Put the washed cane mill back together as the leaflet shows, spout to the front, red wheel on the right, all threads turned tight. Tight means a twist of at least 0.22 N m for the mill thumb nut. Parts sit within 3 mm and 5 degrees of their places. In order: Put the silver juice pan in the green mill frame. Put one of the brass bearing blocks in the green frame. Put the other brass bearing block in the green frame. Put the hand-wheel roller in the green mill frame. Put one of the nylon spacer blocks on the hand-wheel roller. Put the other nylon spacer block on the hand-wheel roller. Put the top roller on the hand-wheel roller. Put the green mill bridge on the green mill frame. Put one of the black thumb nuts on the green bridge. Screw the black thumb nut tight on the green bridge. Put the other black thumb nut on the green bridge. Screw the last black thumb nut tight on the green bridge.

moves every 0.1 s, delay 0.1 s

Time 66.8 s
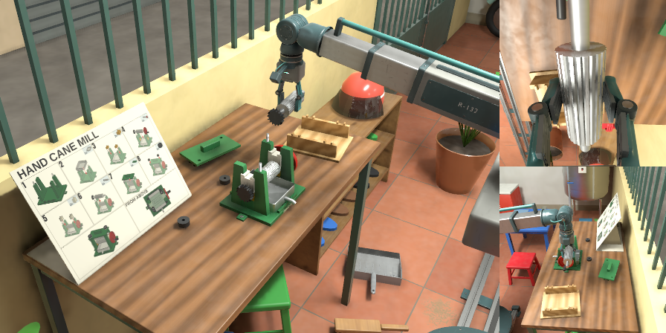C534 R525670583500600500413500550043e545617568

R473482434
R472484434499503501500
R472488434499503501500
R472496434
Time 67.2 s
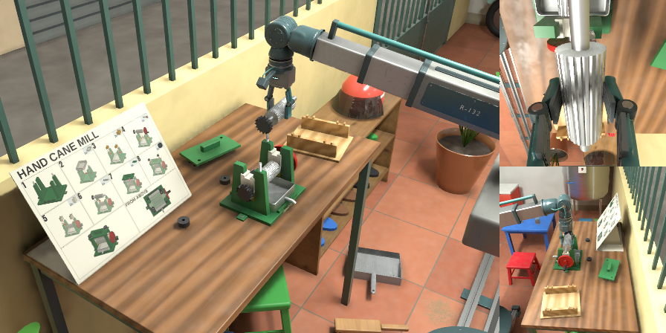C534 R516666563500600500415500552043e537613550

R473506436499503500500
R478520447
R483531461500502500500
R491535478
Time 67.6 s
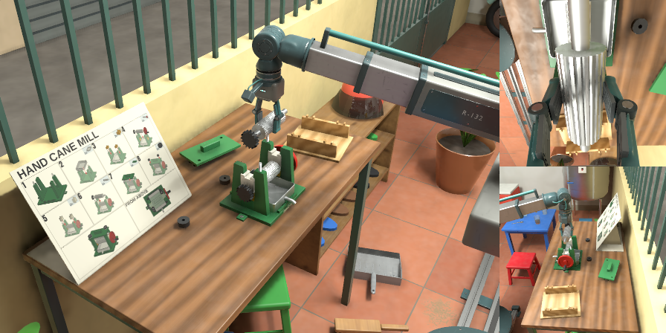C534 R508669544500600500416500555043e531618536

R496531489
R499520496
hold
hold
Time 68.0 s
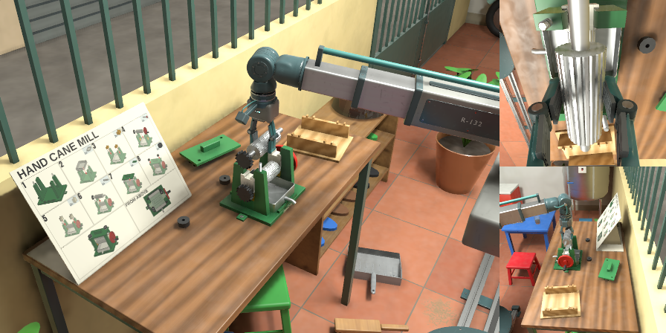C534 R506679540500600500417500555043e530625533

hold
hold
R501502500499501500500
R501508500
R501515500
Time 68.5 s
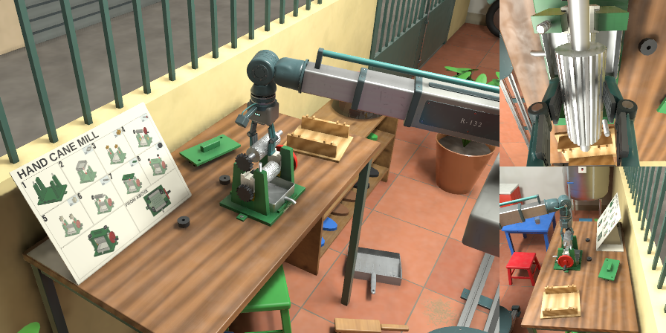C534 R506680540500600500417500555043e530626533

R501519500
R501520500
R501519500
R501518500
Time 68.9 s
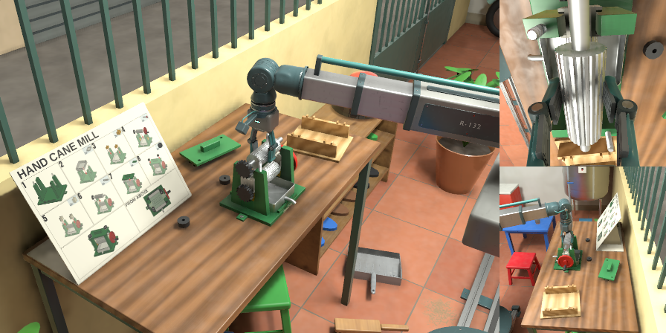C534 R506687540500600499417501556043e530632533

R501516500
R501511500
hold
R500499500
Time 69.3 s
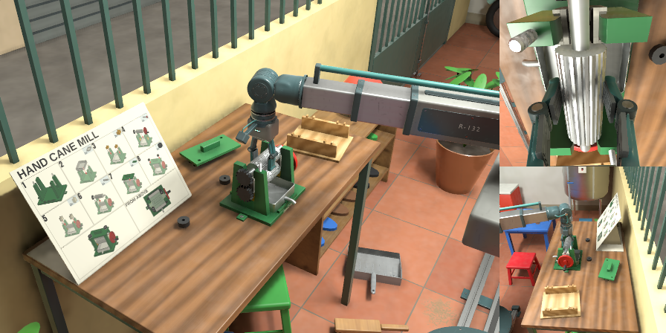C534 R506692540500600499417501556043e530636533

hold
hold
R500500500500500500511
hold
hold
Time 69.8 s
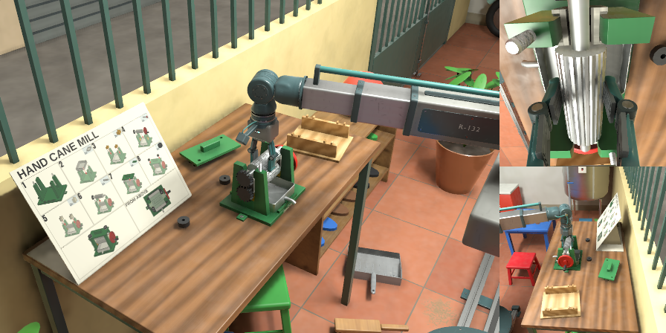C534 R506692540500600499417501556044e530637534

hold
hold
hold
R500494500
R500482500
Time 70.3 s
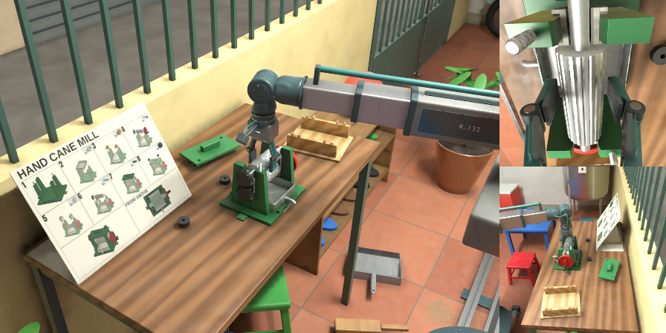C534 R506692540500600499417501556054e530636534

R498467504500501500500
R495455511500502500500
R488458525500504500497
R481471542500505500500
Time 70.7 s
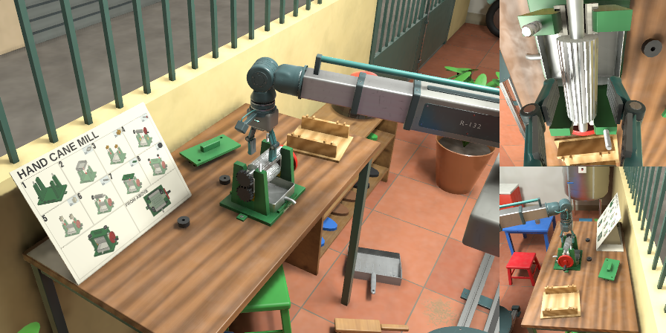C534 R505681543500600499418500557054e529627536

R475490556500506500495
R471504563500507500500
R470514565500507500500
R470519565500507500500
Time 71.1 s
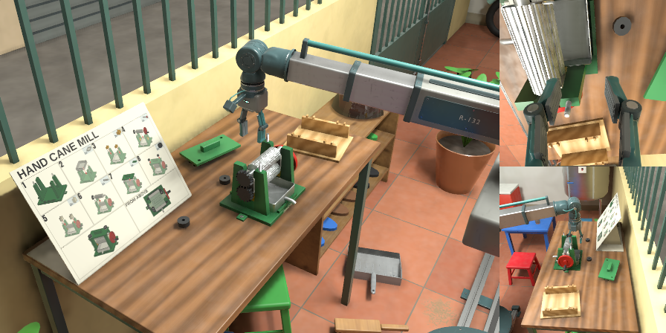C534 R497680561500600499422501563049e520625552

R471522565501507500496
R471523565501507500500
R471524565501507500500
R471523564501507500500
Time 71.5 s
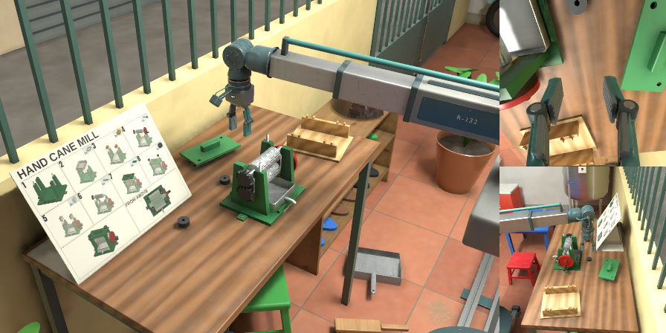C534 R488686581500600499427501568045e510631570

R471524563501506500496
R472523561501506500500
R475520555500506501500
R480517546500505501500
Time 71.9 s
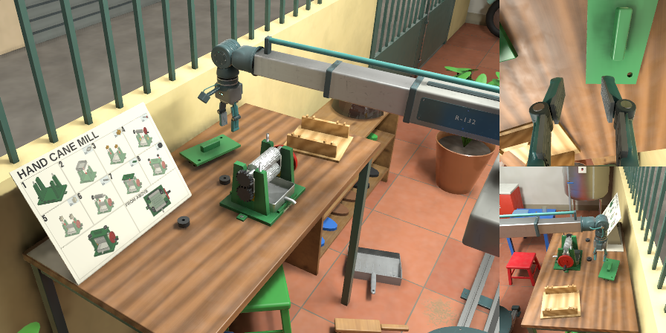C534 R480693600500600500432501573041e501637588

R486512532
R492506518
R496502508501501500500
hold
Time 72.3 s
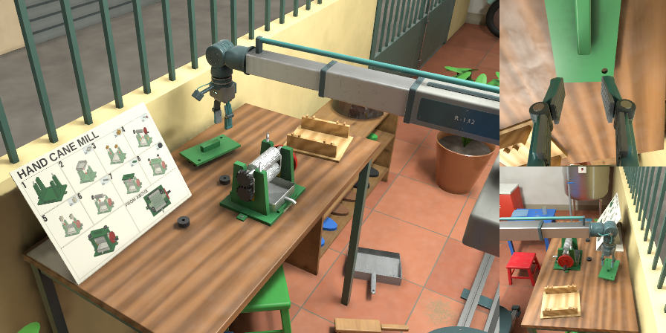C534 R476696608500600500434500575041e498640595

hold
hold
R494505495
R488510489
R478517481
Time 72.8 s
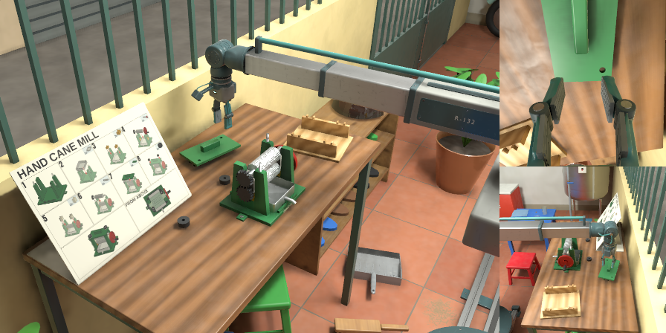C534 R475697608500600500434500575041e496641595

R473523476
R474528477
R481531482
R488529489
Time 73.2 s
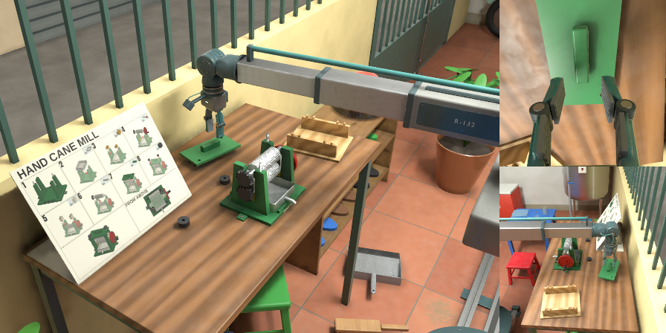C534 R468704601500600500434500575041e489648589

R494525494
R498517498
hold
hold
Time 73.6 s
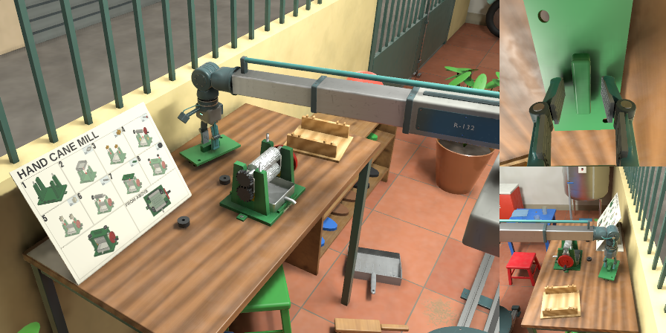C534 R466711599500600500434500575041e488653588

R500501500
R500501500
hold
R500500500500500500467
R500500500
hold
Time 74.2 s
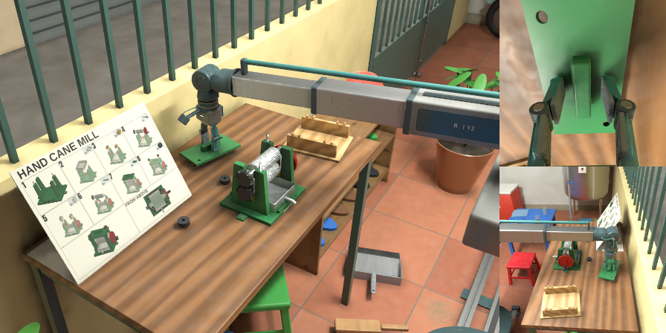C534 R466712599500600500434500575041e488654588

hold
hold
hold
hold
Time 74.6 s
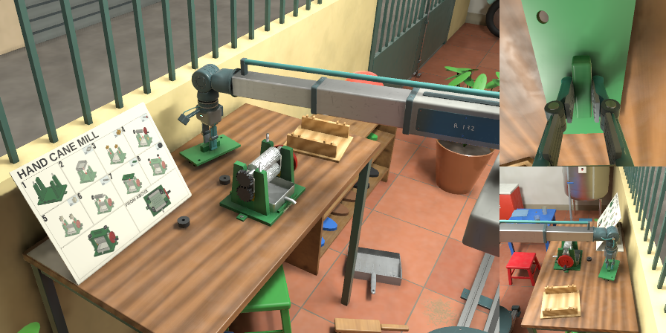C534 R466712599500600500434500575018e488654588

hold
R500498500
R501487499
R503474496500499500500
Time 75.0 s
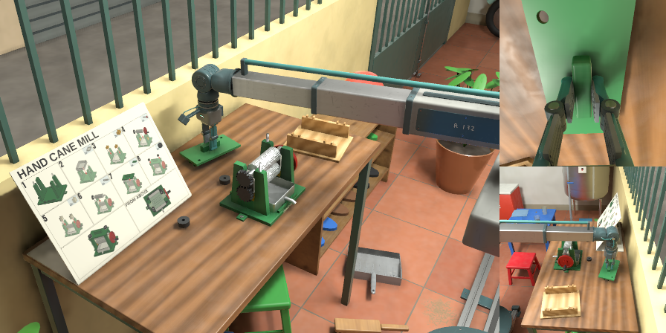C534 R466712599500600500434500575018e488653588

R511457485500497500500
R520447473500496500500
R528443463500495500500
R532444457500494500500
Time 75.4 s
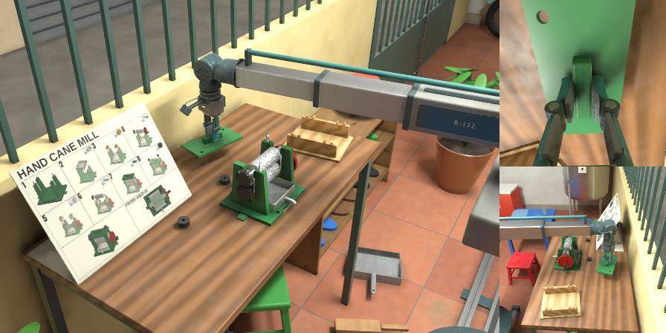C534 R470698593500600500432500573018e493641582

R535446453500494500500
R536449451500494500500
R537451451500494500500
R537451451499494500500
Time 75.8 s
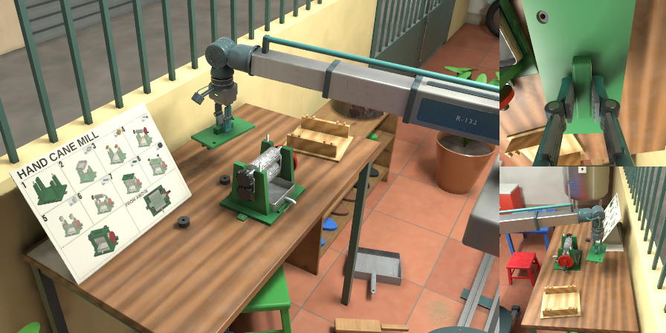C534 R481682578500600501427500568018e504627568

R537451451499493500500
R537452450499494500500
R538453449500494500500
R538456448500494500500
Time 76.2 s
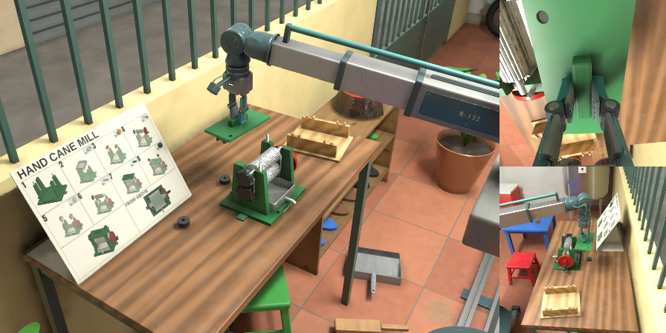C534 R492667563500600500423500563018e515615554

R540465446500494500500
R540479446500494499500
R534504456500494500500
R524528468500495499500
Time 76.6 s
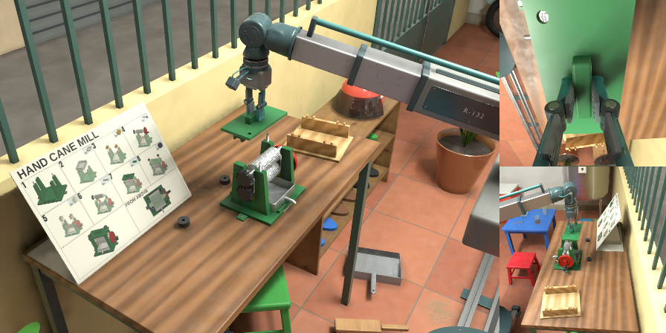C534 R504660546500600500419500558018e527608539

R513539483
R506537492499498500500
R502523497
R501511499
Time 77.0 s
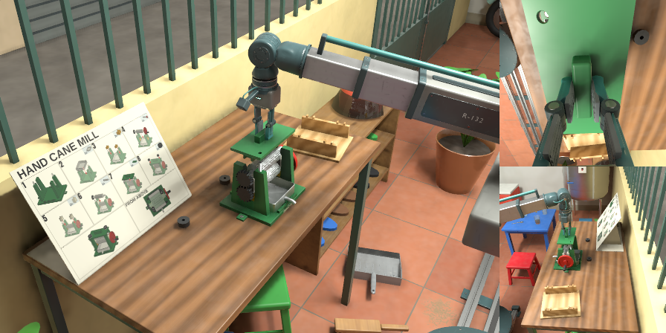C534 R507671542500600500417500556018e531618535

R500503500500500500500
hold
hold
hold
R501503500
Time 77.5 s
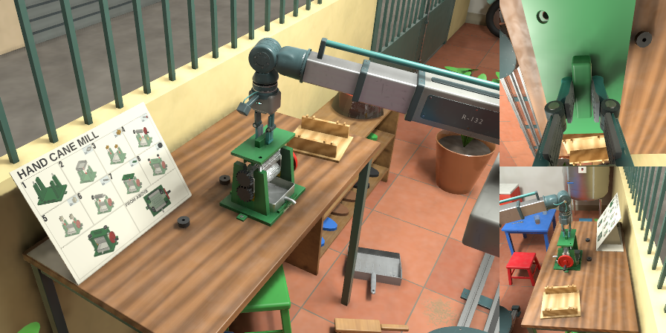C534 R507673542500600500417500556018e531619535

R501508500
R501514500
R501517500
R501517500
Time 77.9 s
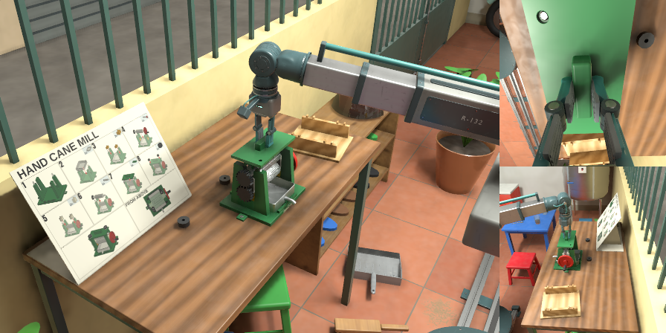C534 R507676542500600500417500556018e531623535

R501516500
hold
R500505500
hold
